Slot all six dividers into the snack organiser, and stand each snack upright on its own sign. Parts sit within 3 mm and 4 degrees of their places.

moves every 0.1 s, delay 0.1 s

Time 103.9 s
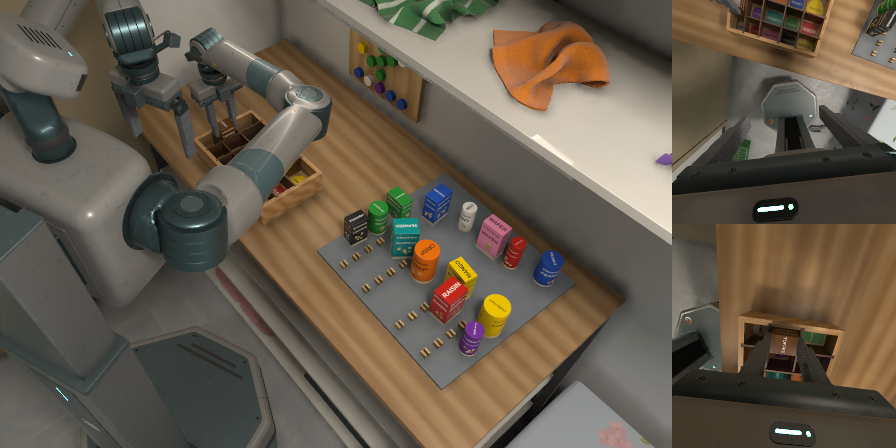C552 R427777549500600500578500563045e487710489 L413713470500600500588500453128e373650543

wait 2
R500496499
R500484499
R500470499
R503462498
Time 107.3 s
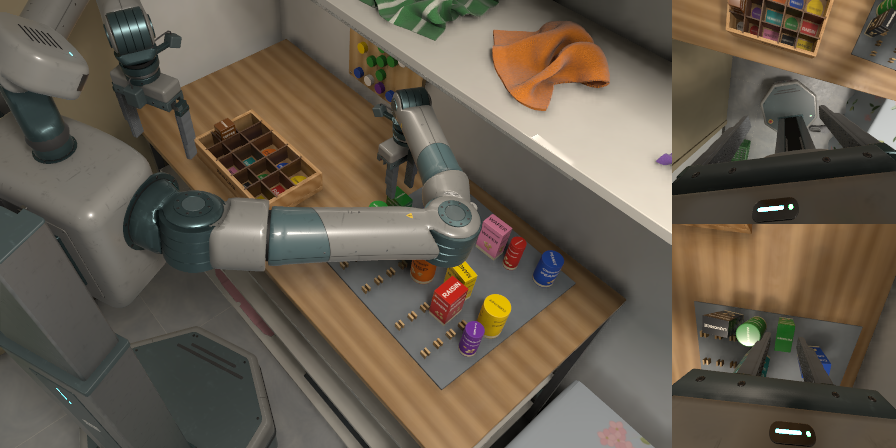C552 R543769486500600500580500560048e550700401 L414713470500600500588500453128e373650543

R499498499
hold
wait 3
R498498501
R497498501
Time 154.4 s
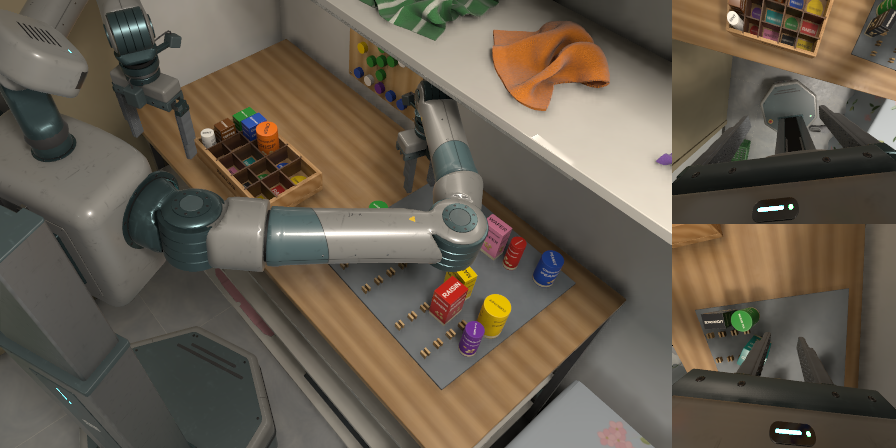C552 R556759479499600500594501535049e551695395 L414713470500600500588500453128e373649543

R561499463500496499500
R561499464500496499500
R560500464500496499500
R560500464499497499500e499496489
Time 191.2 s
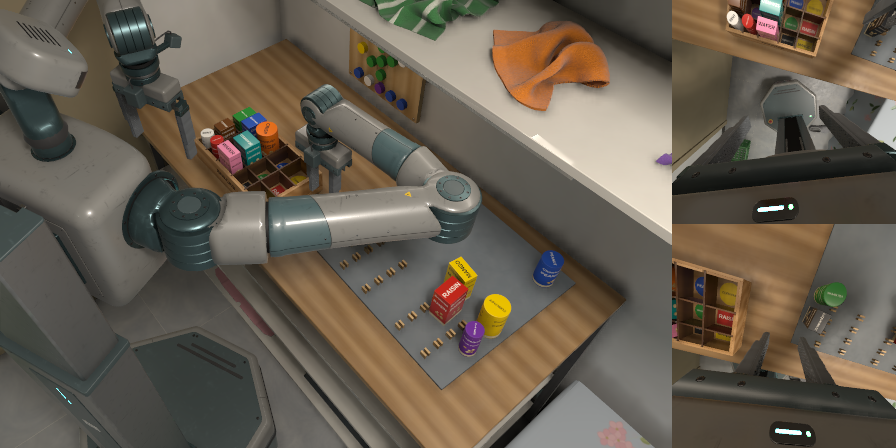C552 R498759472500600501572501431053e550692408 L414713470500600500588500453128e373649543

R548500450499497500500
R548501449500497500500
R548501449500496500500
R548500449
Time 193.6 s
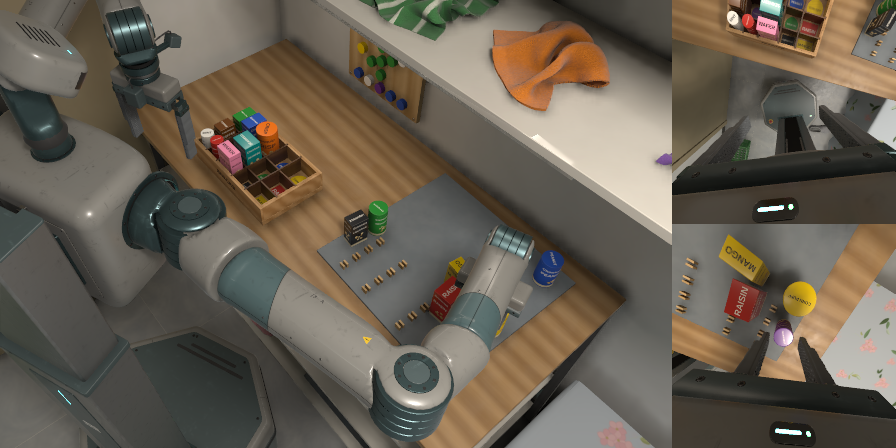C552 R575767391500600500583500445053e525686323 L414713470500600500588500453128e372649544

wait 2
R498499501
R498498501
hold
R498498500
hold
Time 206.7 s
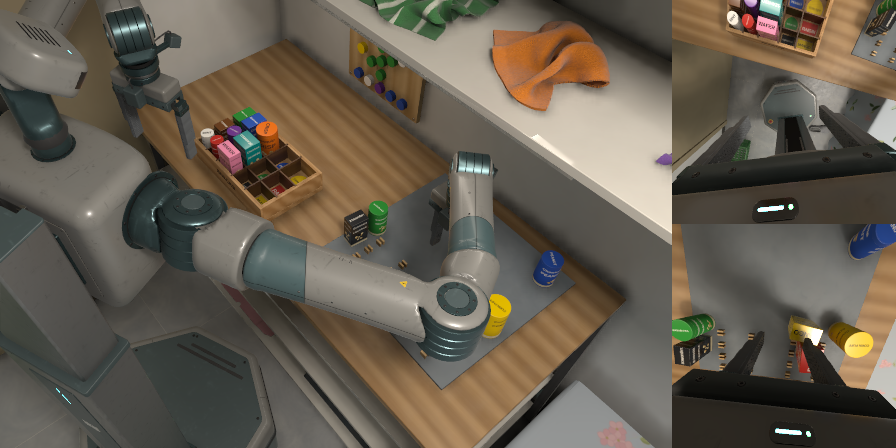C552 R567765433499600500557501418072e543689352 L414713470500600500588500453128e372649543

R515500487
R507499493500503499500
hold
hold
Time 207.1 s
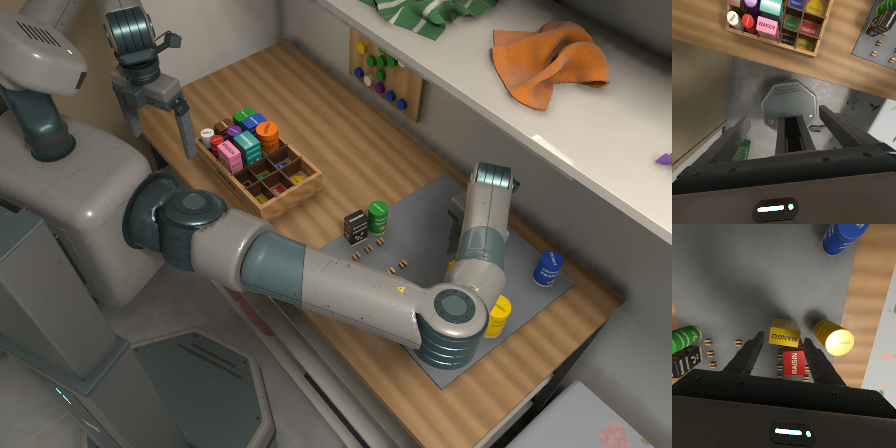C552 R574766428500600501550501413072e542688349 L414713470500600500588500453128e372649543

hold
hold
hold
R498498501
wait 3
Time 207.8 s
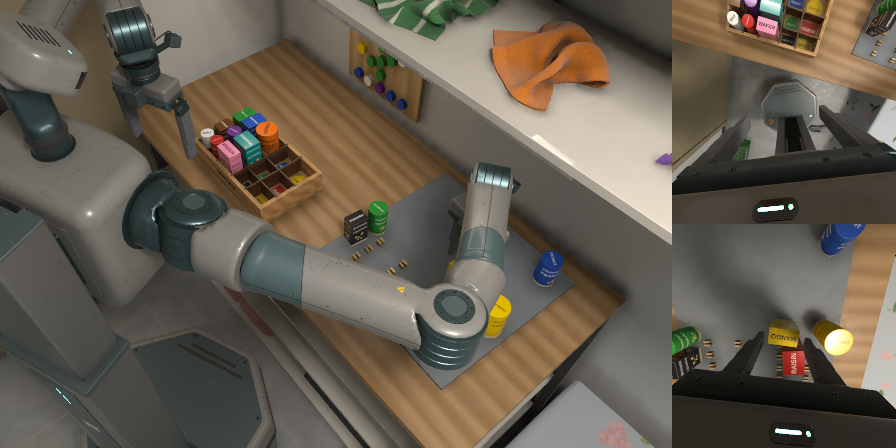C552 R574765428500600500549500413072e542688349 L414713470500600500588500453128e372649543

R498499500
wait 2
R498508500
R498518500
R498525500499500500500
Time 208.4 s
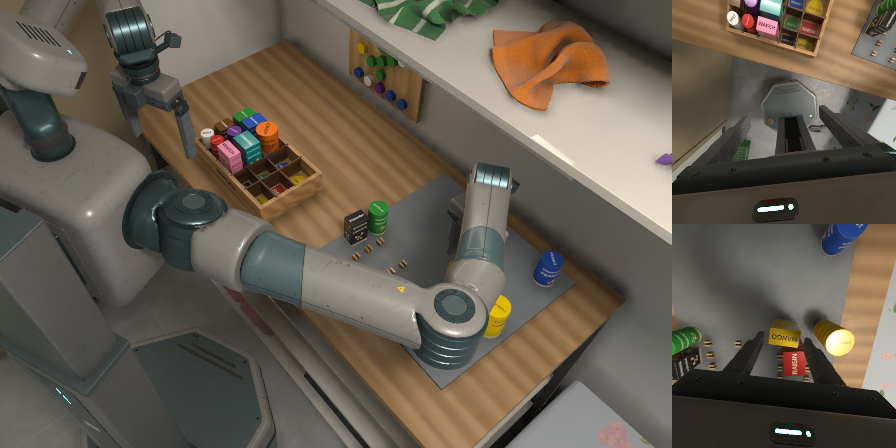C552 R574767428500600501549500413072e542688349 L414713470500600500588500453128e372649543

R498524500
R499515500
R499507499
hold
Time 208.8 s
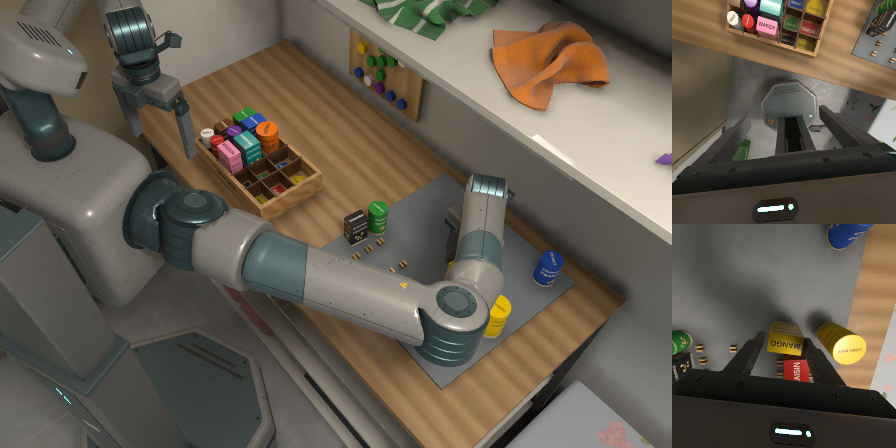C552 R574774428500600500549500413072e542690351 L414713470500600500588500453128e372649543

hold
hold
R499498499500500500484
hold
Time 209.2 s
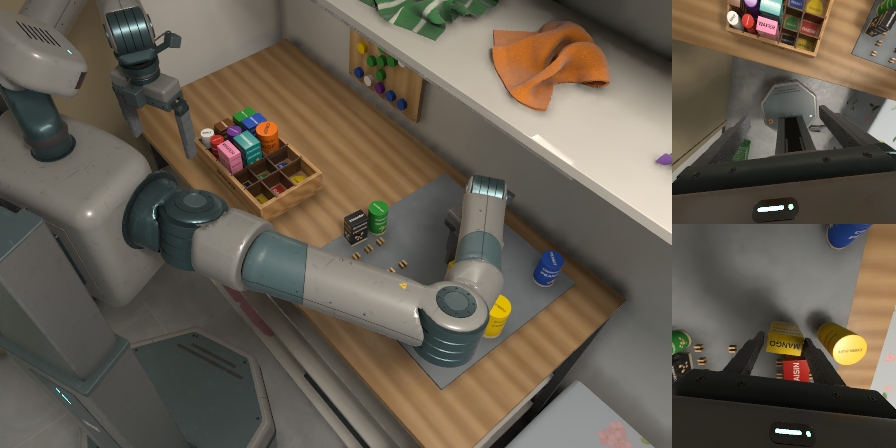C552 R574775428500600500549500413072e542690351 L414713470500600500588500453128e372649543

hold
R499498500
R499490500500500500497
R499476500
R499459500
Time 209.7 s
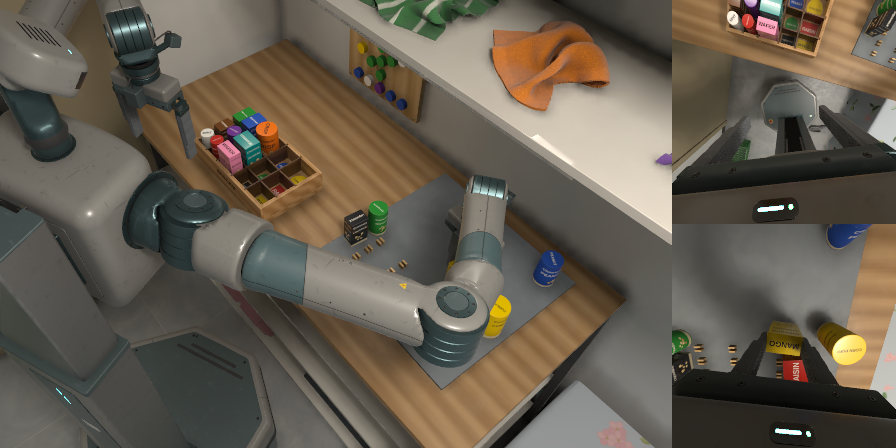C552 R574775428500600500549500413058e542689351 L414713470500600500588500453128e372649543

R498444500
R496436501
R492434503
R486445506
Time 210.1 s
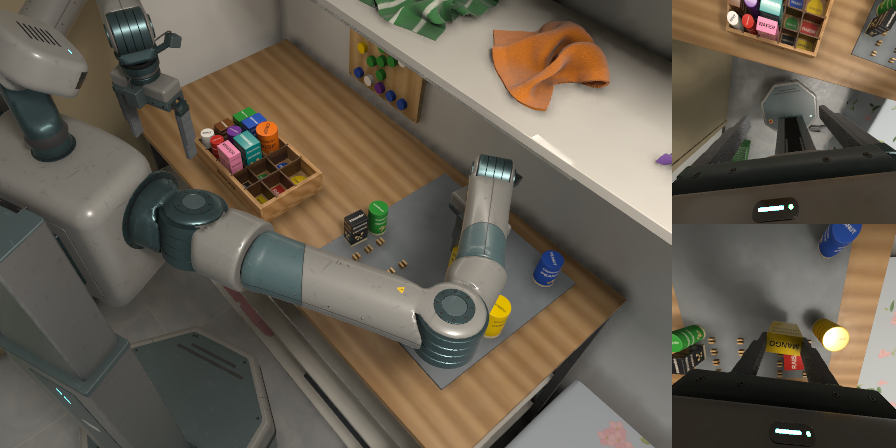C552 R574758428500600500549500413058e542688349 L414713470500600500588500453128e372649543

R479465510500499500500
R470484515
R459496521500498500500
R450500526500498500500
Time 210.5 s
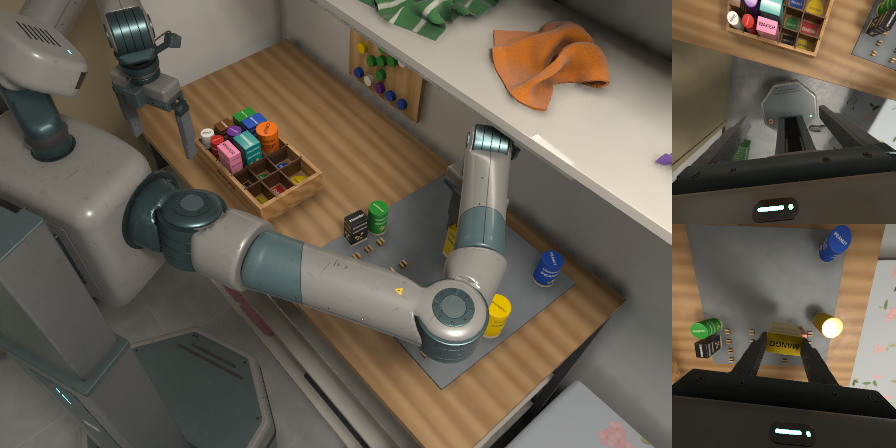C552 R568745431500600500550500413058e542687351 L414713470500600500588500453128e372649543

R443502529500497500500
R439502531e509502527 Le501501499
R437502532500498501500
R436501532500498501500
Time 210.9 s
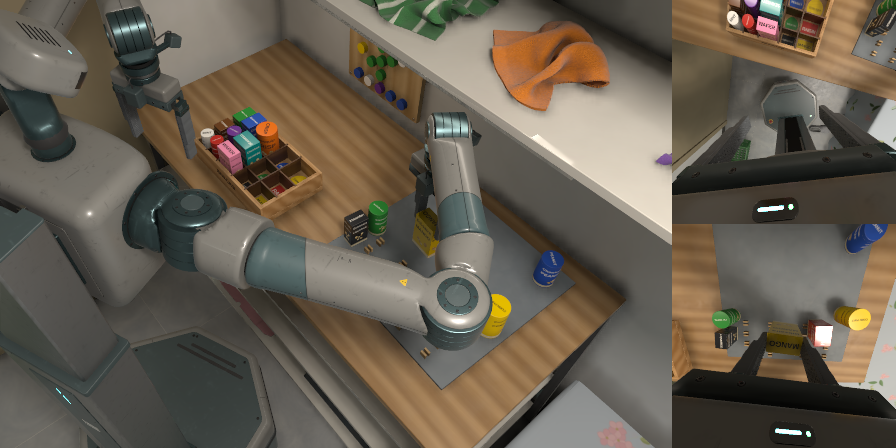C552 R551745441501600500552499415058e545688357 L414713470500600500588500453128e372649543

R436501532500497501500
R437501532
R437501532500497500500e510502554
R437502532
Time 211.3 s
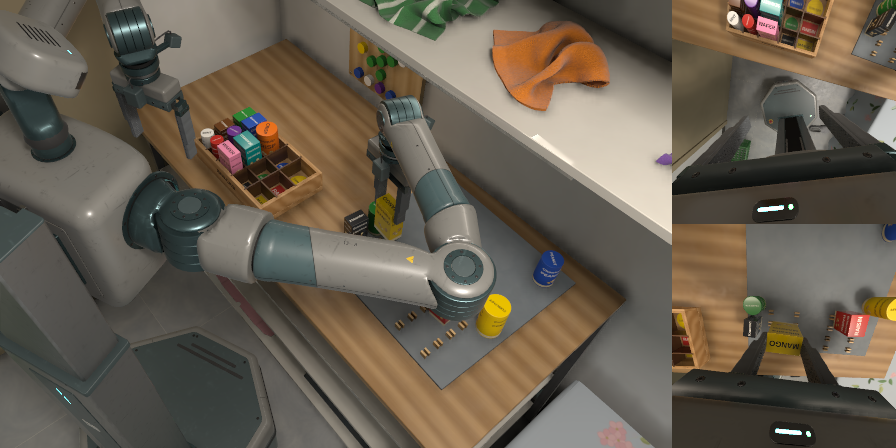C552 R530746452500600500555499416058e549689371 L414713470500600500588500453128e372649543

R436502532501497500500
R437502532501497501500
R437502532
R437504532500498501500e493503575
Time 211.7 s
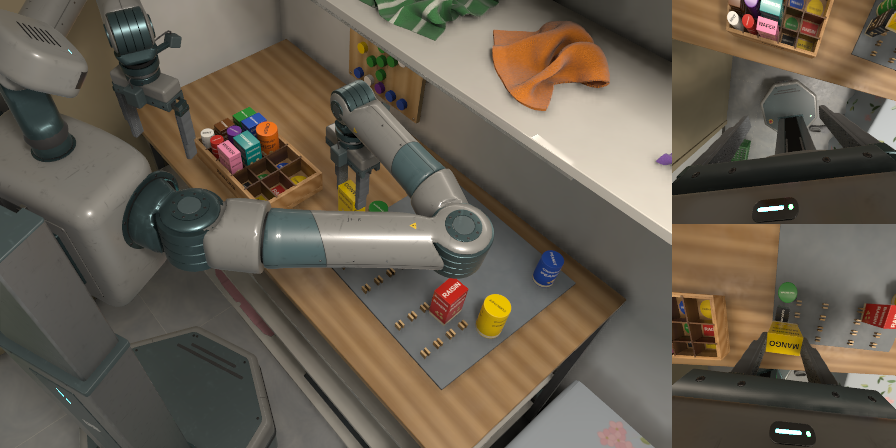C552 R509747463501600500557499418058e551690391 L414713470500600500588500453128e372649543

R437505532500498501500
R437506532500497500500
R437507532500497500500
R437507532500497500500
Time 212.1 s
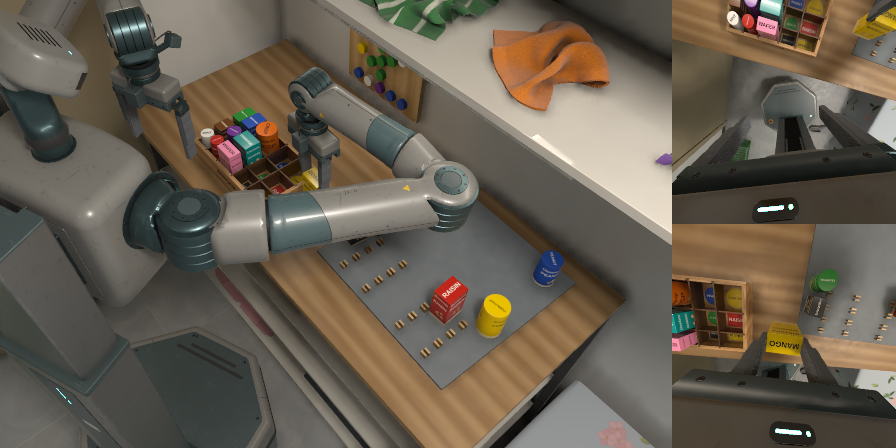C552 R489749475500600500559500419058e549691416 L414713470500600500588500453128e373649543

R438507532
R441507529501498501500e469506564
R447508526501498501500e468506556
R457509521e473507543
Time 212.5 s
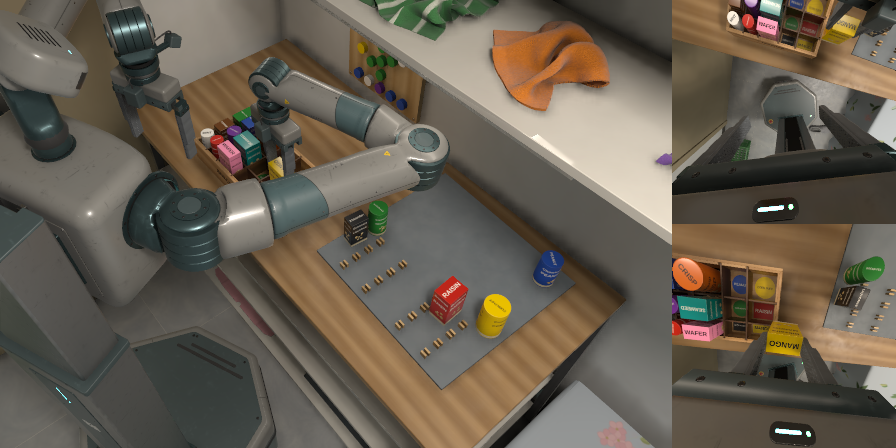C552 R469752486501600499561499421058e539694442 L414713470500600500588500453128e373649543

R467510516500498500500e478509533
R478508511e484507522
R488505505e492504511
R495501502
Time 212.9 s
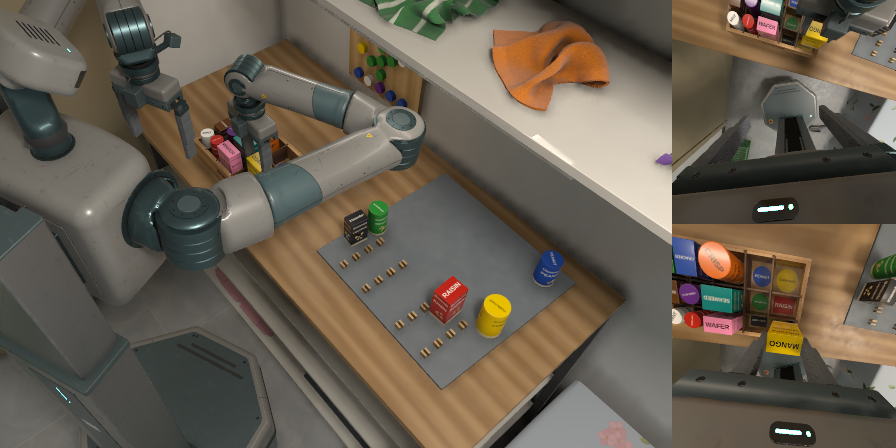C552 R456755492501600499563499422058e531696455 L413713470500600500588500453128e373649543

R498499500501500501500
hold
R499499499
R499501499
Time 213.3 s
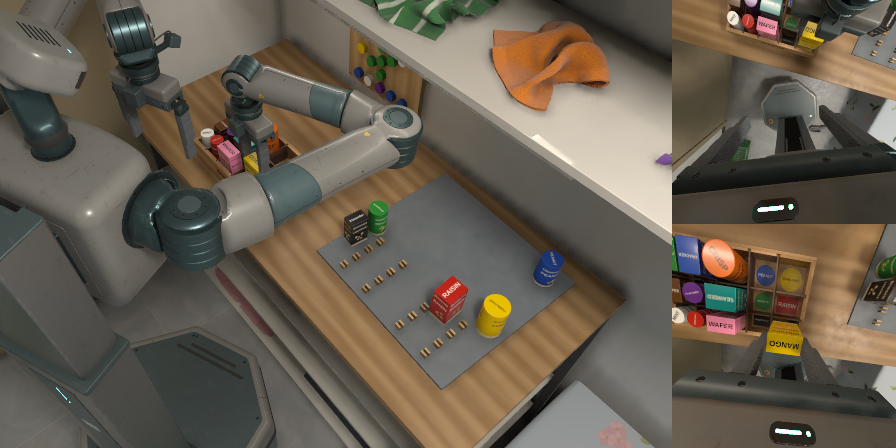C552 R455756493500600500563500422058e531696456 L414713470500600500588500453128e373649543

R499511499500500499500
R499522498
R499533498
R499537499
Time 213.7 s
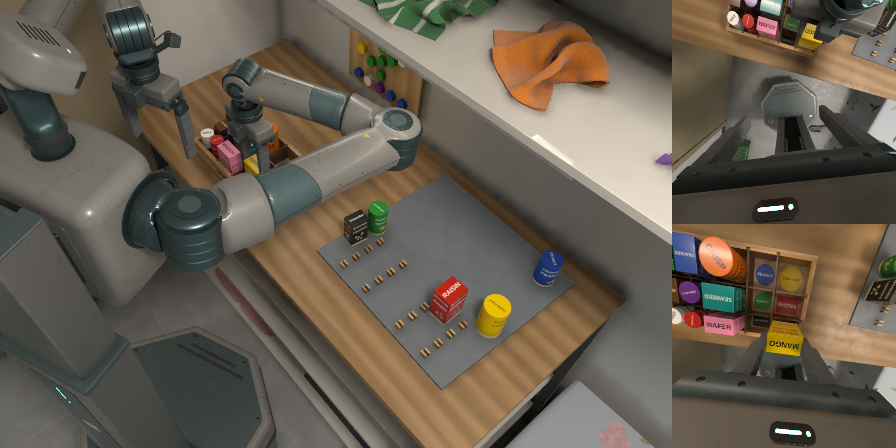C552 R455759493500600500563500422058e530698456 L413713470500600500588500453128e373649543

R499533499
R499524499
R499513499
hold
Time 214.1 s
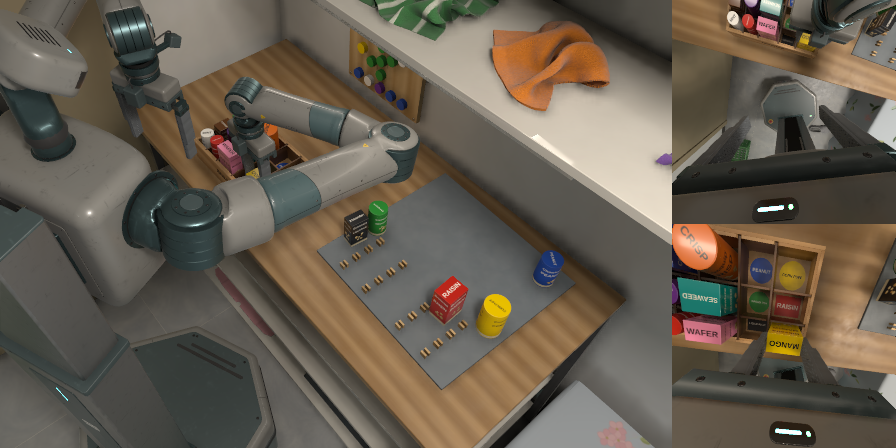C552 R455770493500600500563499422058e530706455 L414713470500600500588500453128e373649543

hold
hold
R499499499501500500508
hold
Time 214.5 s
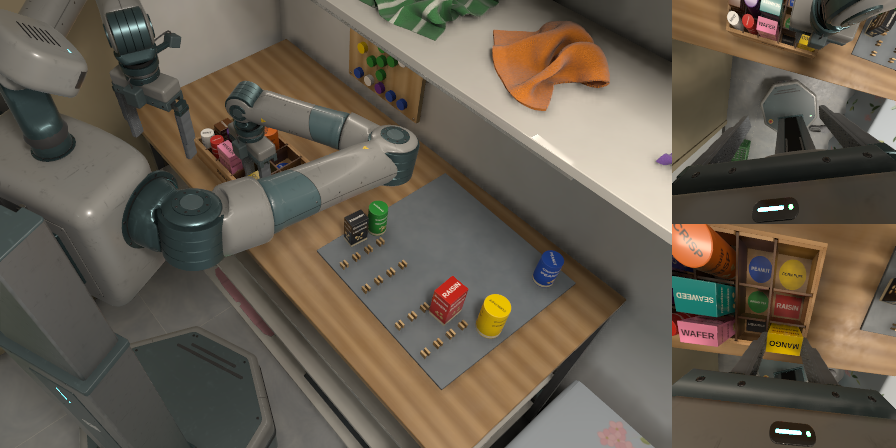C552 R455772493500600500563500422058e530707454 L414713470500600500588500453128e373649543

R499497499
R499486500
R500473500
R501464499
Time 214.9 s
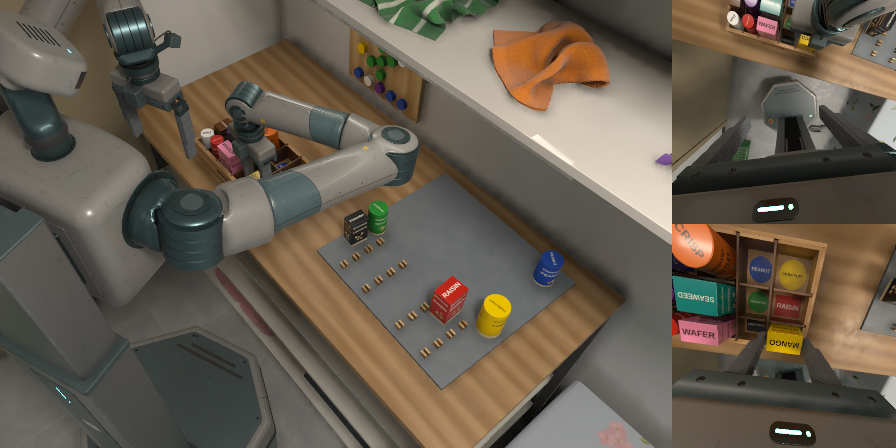C552 R455771493500600501563500422066e530706454 L414713470500600500588500453128e373649543

R505463496e505474498
R519473491499501500500
R535484485499503500482
R549495479499504500500
